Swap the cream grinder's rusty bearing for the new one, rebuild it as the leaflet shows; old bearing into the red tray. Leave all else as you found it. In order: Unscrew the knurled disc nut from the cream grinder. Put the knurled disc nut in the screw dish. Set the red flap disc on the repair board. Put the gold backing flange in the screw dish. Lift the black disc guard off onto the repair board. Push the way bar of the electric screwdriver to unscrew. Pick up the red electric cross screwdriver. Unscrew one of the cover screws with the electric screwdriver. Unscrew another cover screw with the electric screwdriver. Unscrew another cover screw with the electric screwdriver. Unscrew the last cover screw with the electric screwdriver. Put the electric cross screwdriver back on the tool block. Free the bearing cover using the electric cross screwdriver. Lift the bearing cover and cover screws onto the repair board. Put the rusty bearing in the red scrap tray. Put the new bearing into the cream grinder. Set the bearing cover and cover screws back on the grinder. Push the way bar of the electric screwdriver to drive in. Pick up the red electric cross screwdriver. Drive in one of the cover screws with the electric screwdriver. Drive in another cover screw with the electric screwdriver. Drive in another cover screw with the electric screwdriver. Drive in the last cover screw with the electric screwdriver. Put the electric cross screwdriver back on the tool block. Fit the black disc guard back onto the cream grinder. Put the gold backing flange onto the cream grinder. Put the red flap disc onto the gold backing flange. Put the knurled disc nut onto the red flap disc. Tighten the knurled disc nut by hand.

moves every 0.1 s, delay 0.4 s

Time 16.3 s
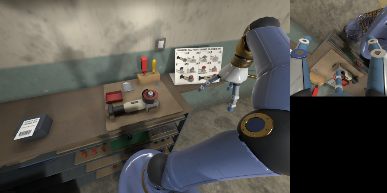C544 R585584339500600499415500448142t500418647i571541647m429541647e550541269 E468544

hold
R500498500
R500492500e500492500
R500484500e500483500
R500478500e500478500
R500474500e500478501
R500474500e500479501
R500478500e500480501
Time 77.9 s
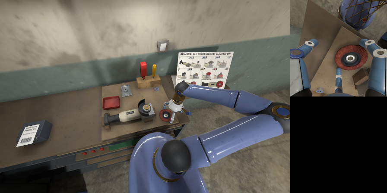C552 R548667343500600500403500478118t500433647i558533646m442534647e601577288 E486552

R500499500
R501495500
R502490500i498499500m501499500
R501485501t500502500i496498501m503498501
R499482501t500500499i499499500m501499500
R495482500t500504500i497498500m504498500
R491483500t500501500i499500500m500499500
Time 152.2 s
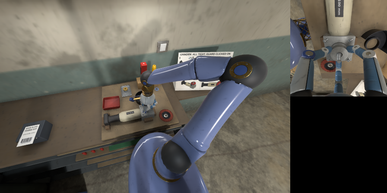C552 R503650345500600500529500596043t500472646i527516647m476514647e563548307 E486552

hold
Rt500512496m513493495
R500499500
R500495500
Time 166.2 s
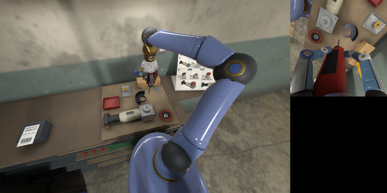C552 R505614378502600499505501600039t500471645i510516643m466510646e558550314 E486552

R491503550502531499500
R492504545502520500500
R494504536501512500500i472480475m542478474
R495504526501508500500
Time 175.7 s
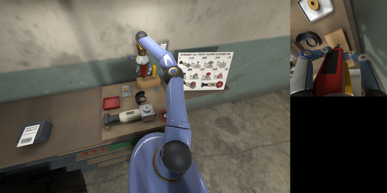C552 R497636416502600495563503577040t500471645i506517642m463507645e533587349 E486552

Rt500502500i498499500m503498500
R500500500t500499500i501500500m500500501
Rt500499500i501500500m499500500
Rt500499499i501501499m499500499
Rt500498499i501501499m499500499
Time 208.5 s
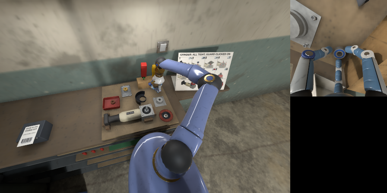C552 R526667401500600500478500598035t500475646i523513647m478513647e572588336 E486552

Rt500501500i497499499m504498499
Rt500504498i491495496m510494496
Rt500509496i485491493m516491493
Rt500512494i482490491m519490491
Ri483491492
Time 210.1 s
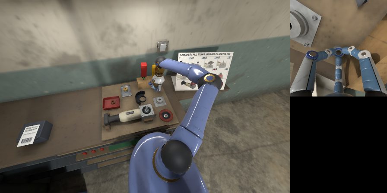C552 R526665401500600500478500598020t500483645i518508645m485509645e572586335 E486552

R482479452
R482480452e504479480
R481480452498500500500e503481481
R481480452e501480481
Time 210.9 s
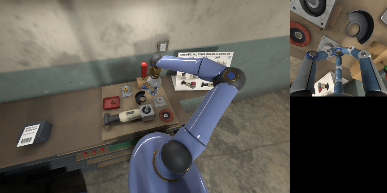C552 R512643368500600501478499598020t500482645i518508645m486508645e576566319 E486552

R489496473e497493494
R494506485e498499500
R497507494499500500500e499501502
hold
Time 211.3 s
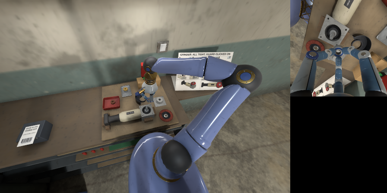C552 R504635349500600501478499598020t500482645i518508645m486508645e575558311 E486552

hold
hold
hold
hold
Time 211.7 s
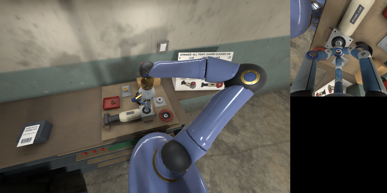C552 R503637345501600500478500597020t500482645i518508645m486508645e574557311 E486552

hold
R502506502
R504512504
R503514503
R501514501
R500512500
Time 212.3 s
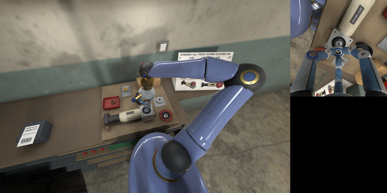C552 R503638345501600500478500598020t500482645i518508645m486508645e574558311 E486552

R500511500e501505505
R500515500
R500523500
R500527500
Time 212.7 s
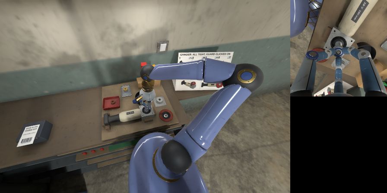C552 R504644346501600500478501597020t500482645i518508645m485508645e574559313 E486552

R499501503500500500500
hold
hold
hold
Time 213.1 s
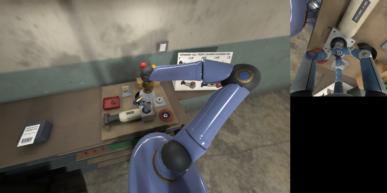C551 R503645347500600500478500597021t500483643i518509643m485509644e573560315 E486552

R500503500
hold
R500501500
hold
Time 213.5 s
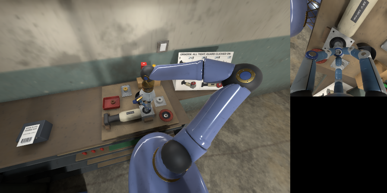C552 R503644347500600500478500597020t500482645i517508645m486508645e574559313 E486552

R500500500
Rt500504498i492497496m507496496
Rt500494500i502503500m496502500
Rt500488502i509507502m488507502
R500499499t500487502i511508502m487508502
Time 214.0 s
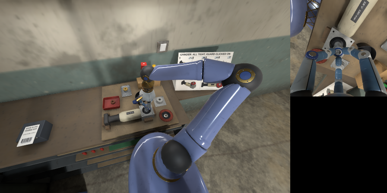C552 R503644347500600500478500597020t500482645i517508645m486508645e574559313 E486552

R500499498i508505502
R500500497t500497500
R500501497m499501500
R500501497
Re501501502
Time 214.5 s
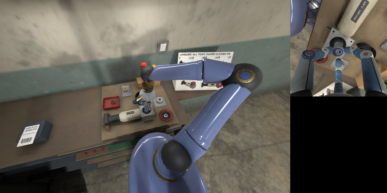C552 R503644346500600500478500597045t500469647i526515646m474515646e574558312 E486552

hold
hold
hold
hold
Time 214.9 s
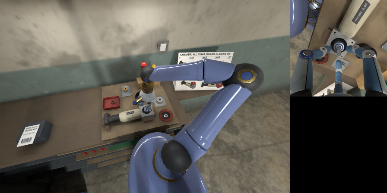C552 R503644345500600500478500597046t500469646i527515647m473516646e574558312 E486552

R500495500500501500500t500498500i502501500m498501500
R500490500t500497500i503502500
R500488500500501500500t500496500i504502500m497502500
R500488500500502500500
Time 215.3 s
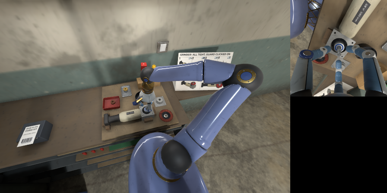C552 R503644345500600500478500597046t500469646i527515647m473516646e574559312 E486552

R500488500t500496500i504502500m496502500
R500489500500501499500
R500494500e500500500
hold
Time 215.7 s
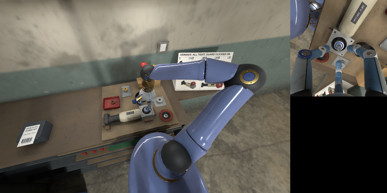C552 R503640345500600500480500598054t500465646i530517647m470517646e574557310 E486552

hold
hold
R500499500
R501498501500501500500
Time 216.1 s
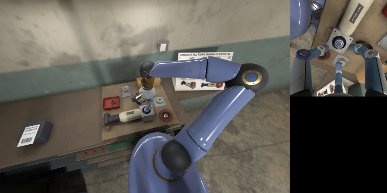C552 R503637345500600500481500598060t500462646i533519647m467519647e574557309 E486552

R503495502501502501500
R505491503502502501500e502493488
R507486504503503501500e500488481
R509482505504504501500e499485475
R511478506505505502500e498483469
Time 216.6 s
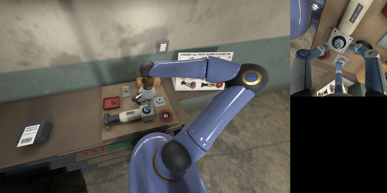C552 R504636345500600500482500598060t500462646i533519647m467519647e575556309 E486552

R512475506506506501500e495481465
R512474506506506500500e489480462
R512474506506506500500e483478460
R511475506507507499500e477478460
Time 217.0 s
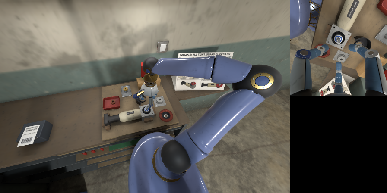C552 R507630347498600506487494599060t500462646i533519647m467519647e574550298 E486552

R509478506506507498500e470478463
R507482506505506497500e463480468
R506487508504506496500e458482474
R504493510503506496500e454485482
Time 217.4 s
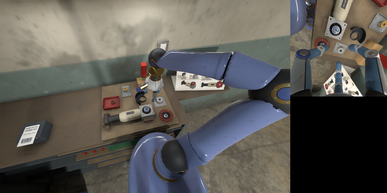C552 R513617351499599517498483599060t500462646i533519647m467519647e568541281 E486552

R503500512501505496500e452488491
R504508514499505496500e453491501
R505514517498505497500e456494511
R506521518496505498500e461497519
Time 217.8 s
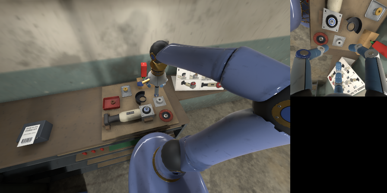C552 R516610354506597523506477597060t500462646i533519647m467519647e550534270 E486552

R508526518495505500500
R510529517495505501500
R512531516495505502500e482505532
R513532514495505503500e491507534
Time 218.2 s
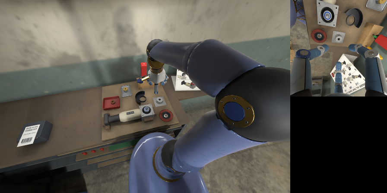C552 R518616361512598518512480597060t500462646i533519647m467519647e531531274 E486552

R515533513495506505500e497508534
R513531511496505505500e500509530
R511527508496504505500e503509526
R510523505497504505500e505508522
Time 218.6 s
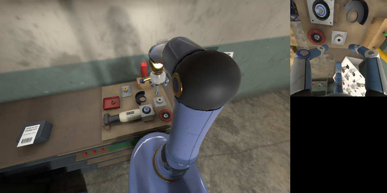C552 R522628367511599510518488598060t500462646i533519647m467519647e522533288 E486552

R508519505498503504500e506506517
R506514503499502503500e505505513
R504508502499502502500e504503508
R502503500
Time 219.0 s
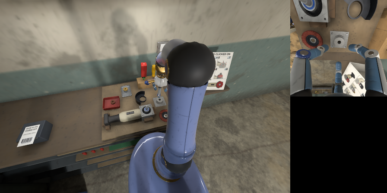C552 R527641370504600502526497597060t500462646i533519647m467519647e523537300 E486552

R501501500
hold
hold
hold
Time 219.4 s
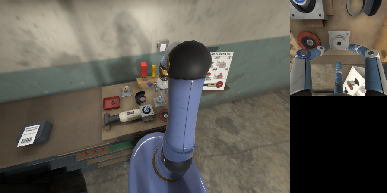C552 R529646372500600500529500596060t500462646i533519647m467519647e524538304 E486552

R499508500
R499517500
R499524500
R500526500500501500500
R500525499
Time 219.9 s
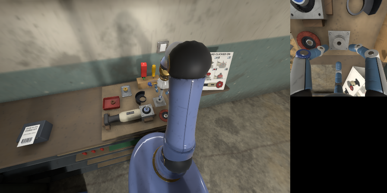C552 R529647372500600500529500596060t500462646i533519647m467519647e524539305 E486552

R499522500
R499517500
R500513500
R500507499
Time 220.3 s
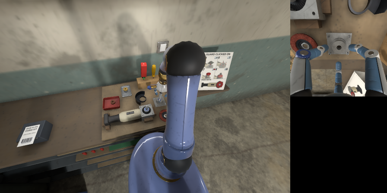C552 R529659372500600499530501595060t500462646i533519647m467519647e523542311 E486552

hold
R500500500
Rt500502500i497498499m502499500
Rt500504500i495497499m504498500
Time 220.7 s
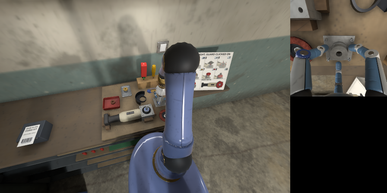C552 R529664372500600499530500595060t500462646i533519647m467519647e523544315 E486552

Rt500505500i495498500
Rt500504500i496498500m504498500
Rt500504500i496498500m504498500
Rt500504500i496498500m504498500
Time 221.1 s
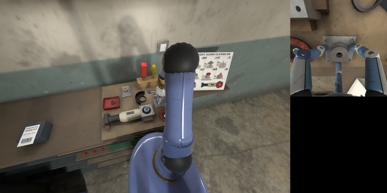C552 R529665372500600500530500595056t500464646i531517646m469518647e523544315 E486552

Rt500504500i501500500m504497500
Rt500504500i501500500m504497500
Rt500504500m504497500
Rt500501499i497498499m502499499
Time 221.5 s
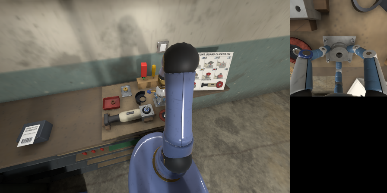C552 R529665372500600500530500595047t500469646i527516647m473516647e523544315 E486552

Rt500505498i492495497m507496497
Rt500506498i491495497m508496497
Rt500507498i491495497m509495497
Rt500508497i490494497m510495496
Ri489494497m511494496
Rt500509497i488493496
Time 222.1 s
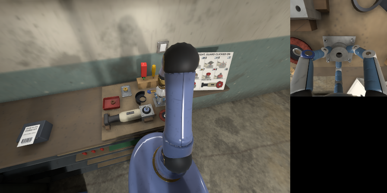C552 R529664372500600500530500595040t500473646i526515646m477513646e523544315 E486552

Rt500510497i487492496m512493495
hold
R500498500
R500496500
R500493500
R500491500
R500486500
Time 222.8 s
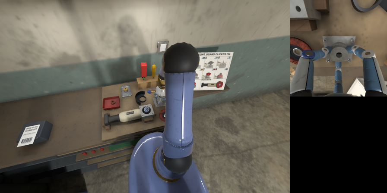C552 R529664372500600500530500595040t500473646i526515646m477513646e523544315 E486552

R500478499
R498465497
R494455494
R486453485t500510496i487491494m512494495
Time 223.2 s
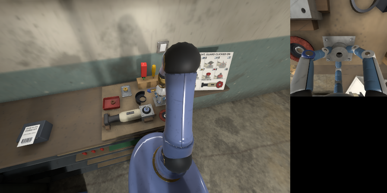C552 R529660372500600500530500595039t500473646i526515647m477513646e523543312 E486552

R478457475500499500500
R471467466
R466476461
R466483461
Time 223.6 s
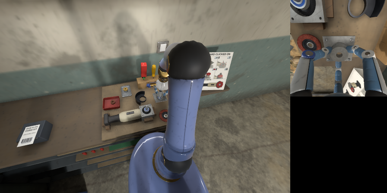C552 R524641367500600500530500595039t500473646i526515647m477513646e524537300 E486552

R469488464
R478499474499499501500
R487508486
R495508495
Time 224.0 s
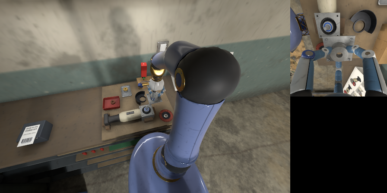C552 R512632353500600501529499596039t500473646i526515647m477513646e525532282 E486552

R499503498499500500500
R500500499
hold
hold
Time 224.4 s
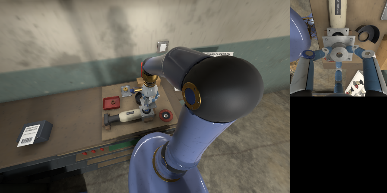C552 R505633346500600501528499596039t500473646i526515647m477513646e526531277 E486552

hold
hold
R498505498501501501500
R496512497
